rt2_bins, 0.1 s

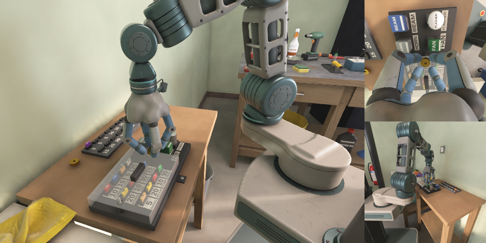R 375 261 77, 0 0 -100, -94 34 0, 30, tips 0 -25 158, 25 0 158, 0 25 158, -25 0 157. Base. Camera 20 482 387, 63 -60 -50, -69 -72 -2

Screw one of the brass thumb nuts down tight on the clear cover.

0 128 128 127 128 128 170 207 128 128 128 128 128 128 128 128 128 128 128 128 128 128 128
